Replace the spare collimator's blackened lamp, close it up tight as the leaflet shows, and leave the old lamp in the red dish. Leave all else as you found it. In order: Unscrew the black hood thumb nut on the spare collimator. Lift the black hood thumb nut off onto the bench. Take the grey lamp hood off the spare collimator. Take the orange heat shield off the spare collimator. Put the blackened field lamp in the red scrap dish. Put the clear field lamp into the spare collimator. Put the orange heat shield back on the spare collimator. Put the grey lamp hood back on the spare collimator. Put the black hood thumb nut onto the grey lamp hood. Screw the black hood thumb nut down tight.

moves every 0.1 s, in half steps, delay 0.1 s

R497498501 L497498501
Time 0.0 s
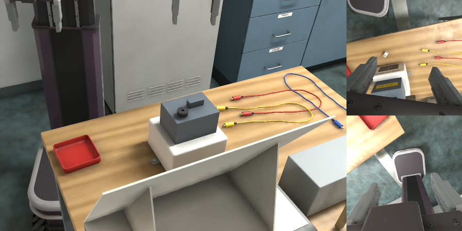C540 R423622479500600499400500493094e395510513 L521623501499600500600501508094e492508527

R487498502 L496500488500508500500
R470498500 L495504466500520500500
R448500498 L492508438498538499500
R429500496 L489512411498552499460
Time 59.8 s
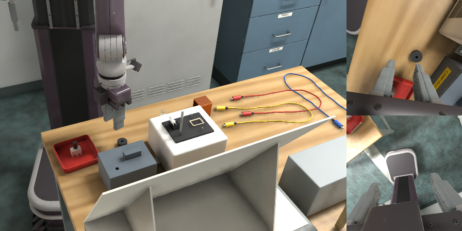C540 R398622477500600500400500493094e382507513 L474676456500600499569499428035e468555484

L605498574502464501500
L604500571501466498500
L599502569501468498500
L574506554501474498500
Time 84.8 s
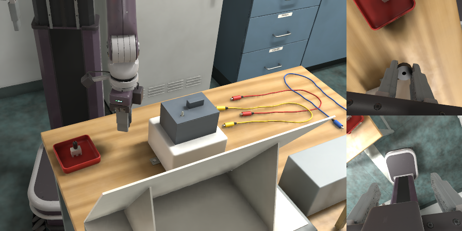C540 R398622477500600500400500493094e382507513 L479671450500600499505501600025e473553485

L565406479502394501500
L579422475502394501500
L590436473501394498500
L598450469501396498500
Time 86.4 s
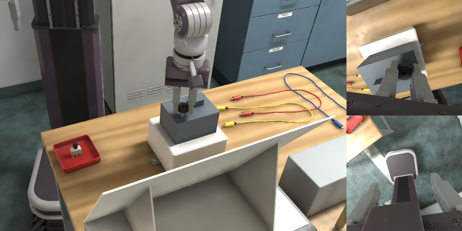C540 R398622477500600500400500493094e382507513 L514649437499600500400499504025e492550488

L497516503
L497518503
hold
hold
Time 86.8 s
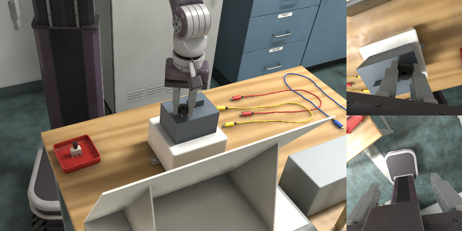C540 R397622478500600500400500493094e382507513 L514649437500600499400500504025e492551488

hold
L499512504
L499508504
L499506504
L499504504
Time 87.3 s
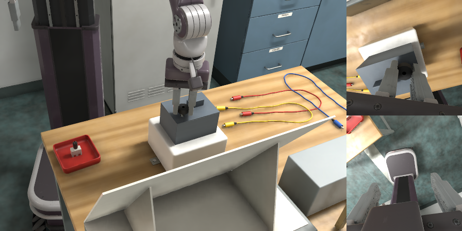C540 R397622477500600500400500493094e382507513 L514649437500600500400500504025e492551488

hold
L499502504
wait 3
L497500501
L497502503
L496502505
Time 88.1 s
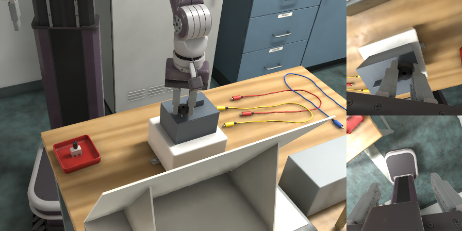C540 R398622477500600500400500493094e382507513 L514649437499600500400499504025e492550488

hold
hold
L497502508
hold
L500502506
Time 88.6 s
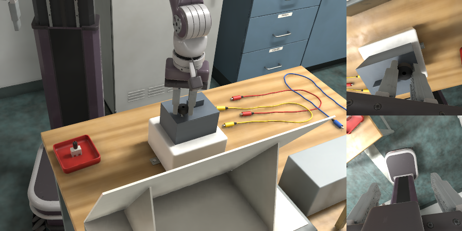C540 R398622477500600500400500493094e382507513 L514649437500600500400500504025e492550488

L499498502
L497500501
hold
L497502501498500499500
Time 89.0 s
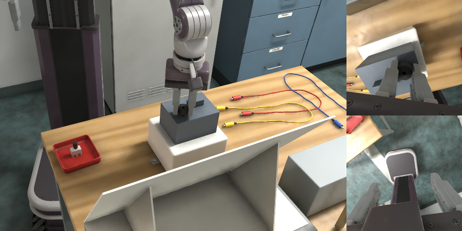C540 R398622477500600500400500493094e382507513 L514650437499600500400499504025e492550488

L497502501
L497502501498500499500
L497502501498500499500
L497502501
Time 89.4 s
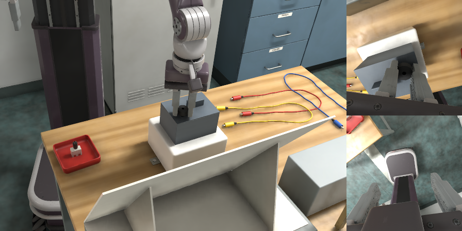C540 R398622477500600500400500493094e382507513 L514651437500600499400500504025e492551488

L497502501496498501500
L498504499
hold
L497506501
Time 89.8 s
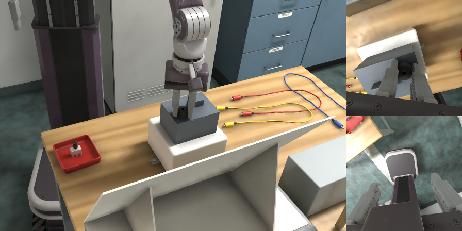C540 R398622477500600500400500493094e382507513 L514651437500600498400500503025e492551488

L497506501500502500500
L499504502
L499502502500500500500
hold
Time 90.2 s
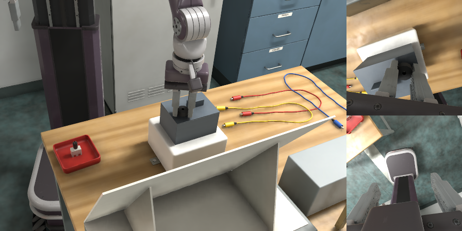C540 R398622477500600500400500493094e382507513 L514651437499600498400500504025e492551488

L499498502
hold
hold
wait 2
L499498502501550498500
